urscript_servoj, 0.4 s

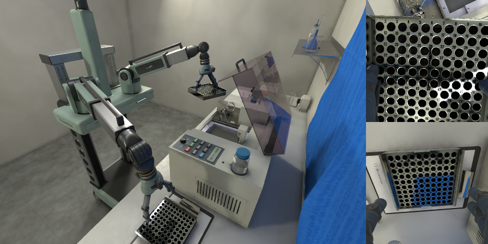R joints 18 87 223 6 -76 -107, 716 -354 149, 22 4 -97, 2 100 4, 121, tips 0 -70 146, 12 69 147, -12 69 147. L joints 23 110 110 8 -100 42, 560 347 354, 20 -7 -98, -45 -89 -3, 126, tips 0 82 137, 12 -77 147, -12 -77 147. Torso joints 686. Camera 996 -640 760, -45 72 -53, 85 53 1
servoj([0.3064, 1.5268, 0.223, 0.1059, -1.3277, -1.8629]) # right
rq_move(10) # right
set_thumb([0.000, -0.070, 0.146]) # right
set_index([0.012, 0.069, 0.147]) # right
set_middle([-0.012, 0.069, 0.147]) # right
servoj([0.3980, 1.9132, 0.110, 0.1453, -1.7528, 0.7356]) # left
rq_move(0) # left
set_thumb([0.000, 0.082, 0.137]) # left
set_index([0.012, -0.077, 0.147]) # left
set_middle([-0.012, -0.077, 0.147]) # left
set_torso([0.686])

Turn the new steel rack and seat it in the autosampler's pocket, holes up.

servoj([0.1545, 1.9275, 0.133, 0.0671, -1.7122, 1.2050]) # left
set_thumb([0.000, 0.122, 0.101]) # left
set_index([0.012, -0.108, 0.116]) # left
set_middle([-0.012, -0.108, 0.116]) # left
